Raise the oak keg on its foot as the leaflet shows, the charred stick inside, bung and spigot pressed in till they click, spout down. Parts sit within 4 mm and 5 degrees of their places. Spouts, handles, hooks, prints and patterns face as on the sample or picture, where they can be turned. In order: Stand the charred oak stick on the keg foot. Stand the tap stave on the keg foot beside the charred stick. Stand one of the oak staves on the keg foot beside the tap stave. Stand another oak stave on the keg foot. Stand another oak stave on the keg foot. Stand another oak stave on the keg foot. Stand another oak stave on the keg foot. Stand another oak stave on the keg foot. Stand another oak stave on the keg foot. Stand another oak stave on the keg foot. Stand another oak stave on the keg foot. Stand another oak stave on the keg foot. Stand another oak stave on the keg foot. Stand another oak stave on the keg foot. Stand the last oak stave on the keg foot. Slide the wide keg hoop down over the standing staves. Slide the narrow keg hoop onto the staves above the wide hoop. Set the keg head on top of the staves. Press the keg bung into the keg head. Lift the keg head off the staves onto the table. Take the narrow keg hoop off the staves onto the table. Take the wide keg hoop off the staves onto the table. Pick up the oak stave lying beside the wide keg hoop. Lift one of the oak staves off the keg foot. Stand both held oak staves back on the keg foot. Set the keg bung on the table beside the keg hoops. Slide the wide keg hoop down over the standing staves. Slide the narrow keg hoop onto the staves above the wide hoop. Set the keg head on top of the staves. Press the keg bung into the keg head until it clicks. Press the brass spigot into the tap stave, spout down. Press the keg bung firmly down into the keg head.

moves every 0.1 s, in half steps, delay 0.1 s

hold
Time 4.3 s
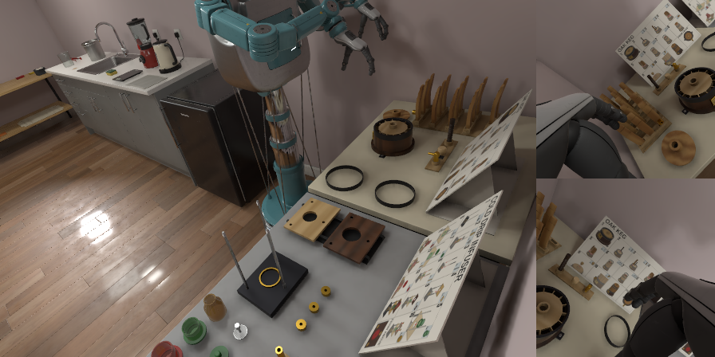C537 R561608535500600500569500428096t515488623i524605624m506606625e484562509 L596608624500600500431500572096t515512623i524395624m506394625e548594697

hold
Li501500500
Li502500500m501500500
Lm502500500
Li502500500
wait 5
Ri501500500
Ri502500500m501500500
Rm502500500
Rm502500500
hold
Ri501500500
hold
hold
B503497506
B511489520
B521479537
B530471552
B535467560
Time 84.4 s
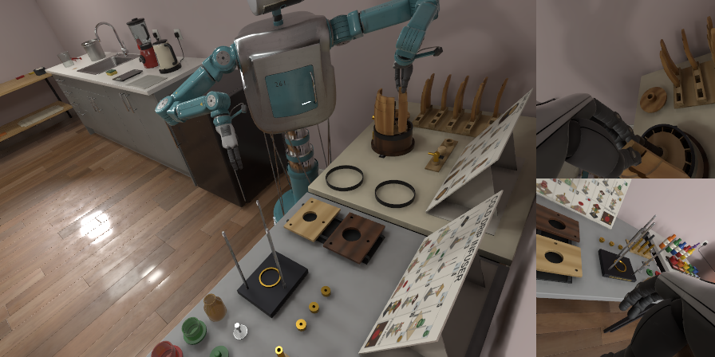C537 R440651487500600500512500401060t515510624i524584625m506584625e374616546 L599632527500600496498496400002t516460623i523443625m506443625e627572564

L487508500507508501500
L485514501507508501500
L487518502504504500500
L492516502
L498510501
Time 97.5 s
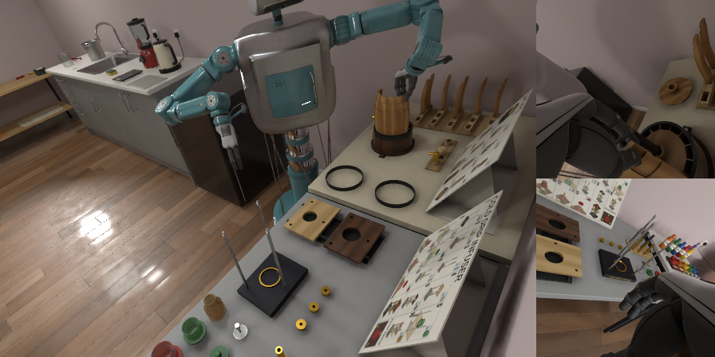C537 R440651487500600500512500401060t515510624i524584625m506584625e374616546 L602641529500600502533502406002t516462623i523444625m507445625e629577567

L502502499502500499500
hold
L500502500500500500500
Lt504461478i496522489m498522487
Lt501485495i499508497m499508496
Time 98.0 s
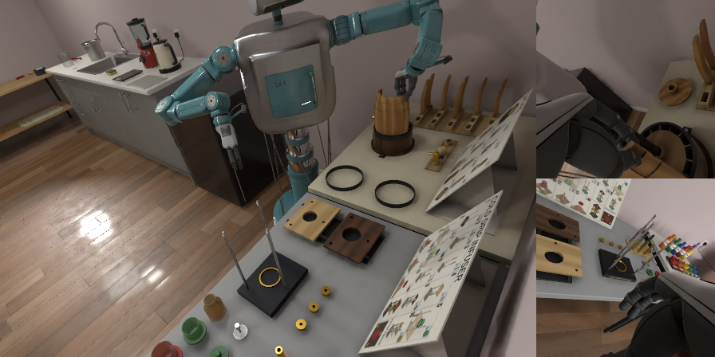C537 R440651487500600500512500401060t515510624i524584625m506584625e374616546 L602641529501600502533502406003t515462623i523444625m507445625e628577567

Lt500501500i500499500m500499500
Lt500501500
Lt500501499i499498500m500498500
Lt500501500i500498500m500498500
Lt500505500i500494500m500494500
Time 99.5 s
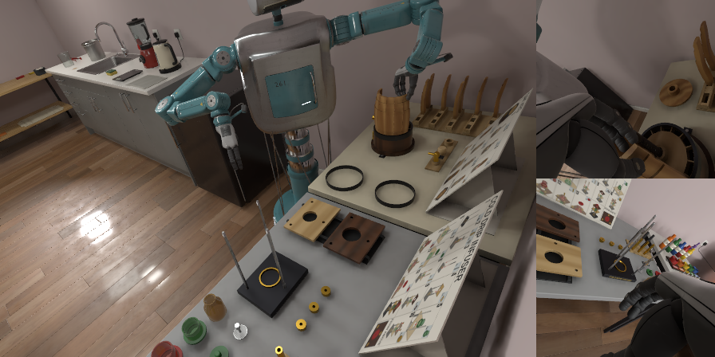C537 R440651487500600500512500401060t515510624i524584625m506584625e374616546 L602637529500600502533502406019t515470624i524437625m506437626e629576568

L543460510500456500500e511504546
L563480515500436500500
L578496517500424500500
L583502519499418498500
L584502521499414498500
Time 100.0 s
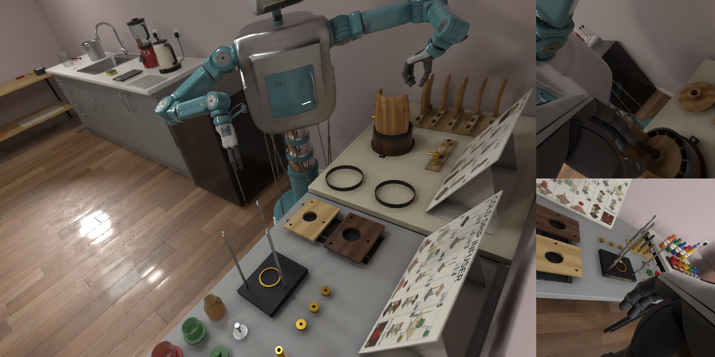C537 R440651487500600500512500401060t515510624i524584625m506584625e374616546 L617630532499600502576502435019t515470624i524437625m506437626e632581583

L584502521499414498500
L585502518499414498500
L585502518501416497500
L583502519501416497500
L583504519500414496500e494532541
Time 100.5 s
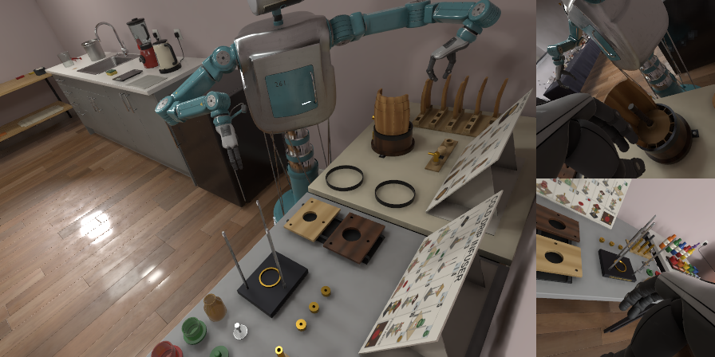C537 R440651487500600500512500401060t515510624i524584625m506584625e374616546 L640631537499600501600501508019t515470624i524437625m506437626e632589597

L583506519500414496500e493532539
L583508519501416497500e490532534
L585510518501416497500
L585514518501414497500
L585518518501414497500
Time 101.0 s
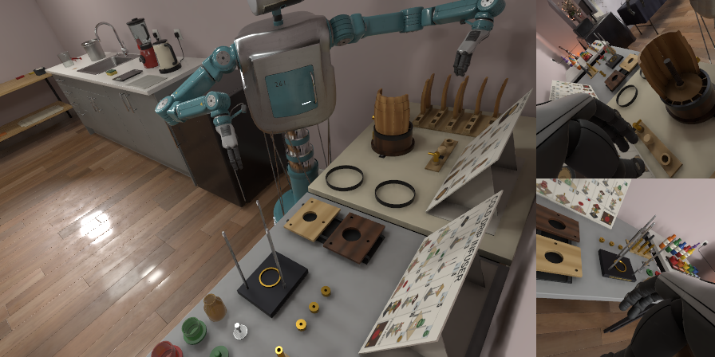C537 R440651487500600500512500401060t515510624i524584625m506584625e374616546 L662633542500600502564499577019t515470624i524437625m506437626e630596606

L583522519501414497500
L585524518503414496500
L585524518504416498500e492510515
L585524518502416499500e496508506
L584524516501414497500e498502505
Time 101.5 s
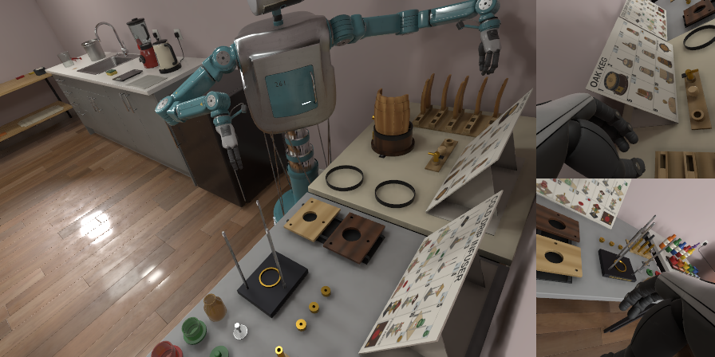C537 R440651487500600500512500401060t515510624i524584625m506584625e374616546 L685639548498600503490497599019t515470624i524437625m506437626e628599610

L581524515503416496500e503494496
L577526515504422498500
L563532511502436499500
L548538507501454497500
L529544504501474497500
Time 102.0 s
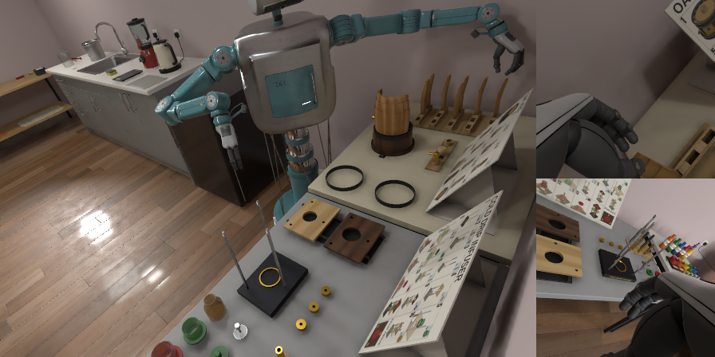C537 R440651487500600500512500401060t515510624i524584625m506584625e374616546 L704647552496600503429495571019t515470624i524437625m506437626e630596606

L512546501501488497500
L502536499
L500524500
L500512500500500500500
hold
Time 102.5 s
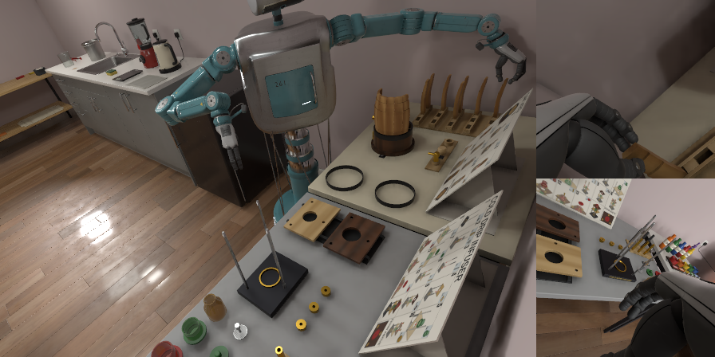C537 R440651487500600500512500401060t515510624i524584625m506584625e374616546 L707656553497600503423496564019t515470624i524437625m506437626e630596605

hold
hold
L499500498t500496501i500505500m500506500
L499502498
L499504498t500496500i500505500m500506499
Lt500494500i500505500m500506500
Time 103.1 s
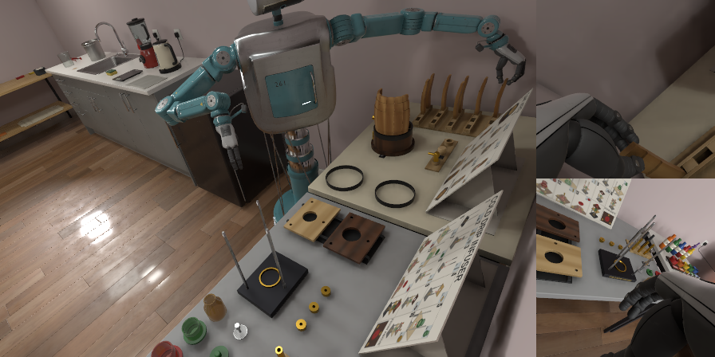C537 R440651487500600500512500401060t515510624i524584625m506584625e374616546 L707656552497600503423496564010t516467625i524442625m506442626e630596605

Lt500494500i500505500m500506500
Lt499500500i500506500m500501500
L500498500t501488496i498506498m499505497
L500498500t504466483i496515492m498515490
L500490500t508450467i494523487m498524484
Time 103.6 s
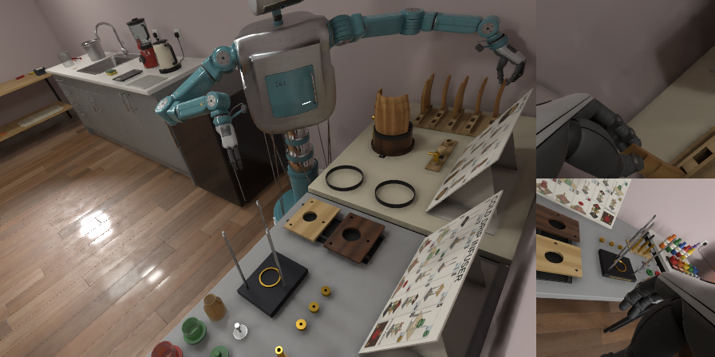C537 R440651487500600500512500401060t515510624i524584625m506584625e374616546 L707656552497600503423496564004t515465625i524445626m505445625e630596605

L500478500t509448462i494526484m499526482
L500460500i493528484
L497442499500502500500t508450463
L491432495501510502500
L482430491501520502500t507451464
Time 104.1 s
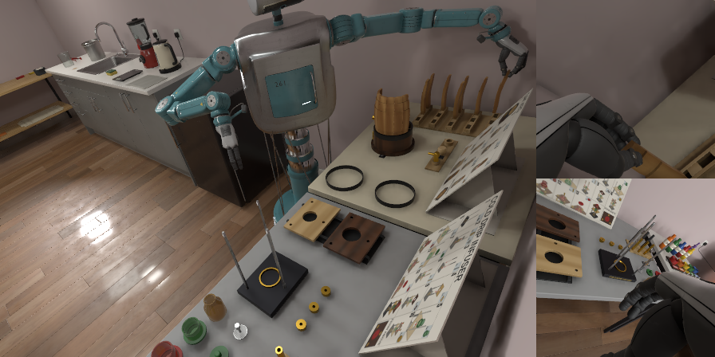C537 R440651487500600500512500401060t515510624i524584625m506584625e374616546 L706644552497600503425496566002t517462624i524444625m506445625e630595606

L462440483500536500500e497506508
L445452478500554500500e495510512
L429466475500568500500e497510508
L420478477500578500500
L414488480500582500500
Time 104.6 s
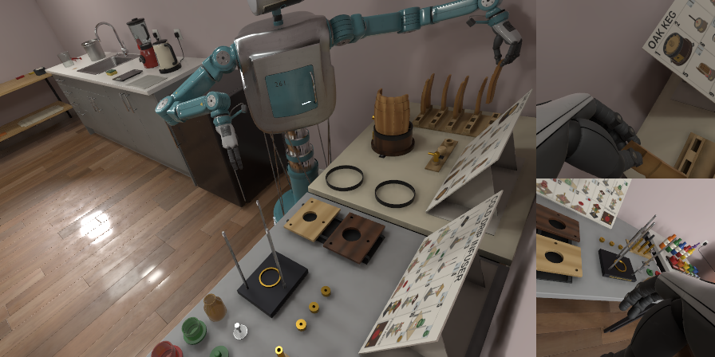C537 R440651487500600500512500401060t515510624i524584625m506584625e374616546 L691633547499600504467496594002t517462624i524444625m506445625e629597609

L412492484501582502500
L411498486501582502500
L409500487499582503500
L409502487499582503500e504502489
L411500486501584502500e505500482
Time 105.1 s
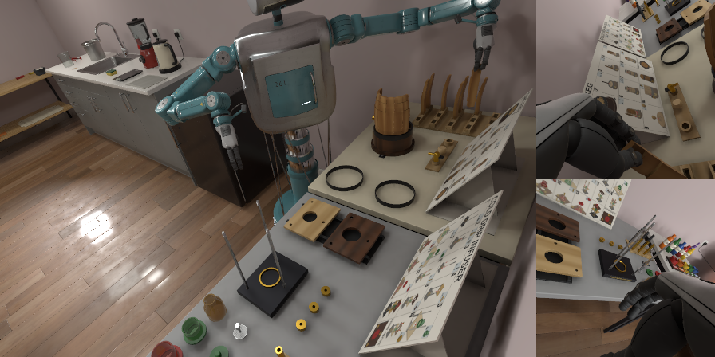C537 R440651487500600500512500401060t515510624i524584625m506584625e374616546 L668632543503600504540496592002t517462624i524444625m506445625e629597609

L411500486501584502500
L409502487501582502500
L409502487501582502500
L409502487501582502500
L411502486502582504500
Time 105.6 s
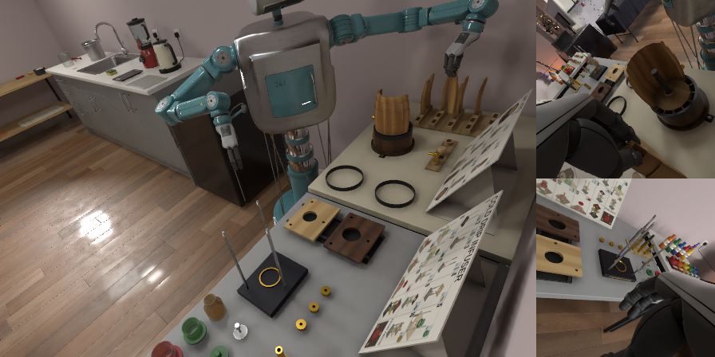C537 R440651487500600500512500401060t515510624i524584625m506584625e374616546 L644631540505600501592495540002t517462624i524444625m506445625e631594604

L411502486502582504500
L409500487501582502500
L411500488501580502500t506451465i493529483
L419500489501574502500
L428500489501566502500
